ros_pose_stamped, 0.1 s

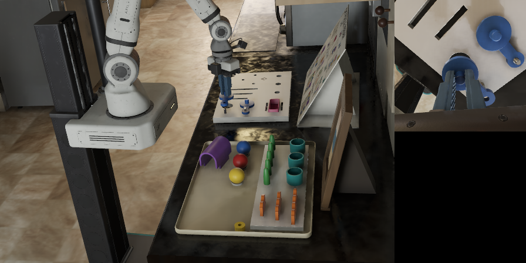R 375 105 78, -1 -1 -100, 84 -55 0, 12. Base. Camera 871 -1665 939, -29 83 -48, 96 27 -11
pose: {position: {x: 0.3755, y: 0.1053, z: 0.0782}, orientation: {x: 0.880, y: 0.475, z: -0.006, w: 0.004}}
gripper: {position: 0.0121}
base: {forward: 0.0000, left: 0.0000, turn_left: 0.000}

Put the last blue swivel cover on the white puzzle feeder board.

pose: {position: {x: 0.3759, y: 0.1062, z: 0.0710}, orientation: {x: 0.882, y: 0.471, z: -0.003, w: 0.001}}
gripper: {position: 0.0002}
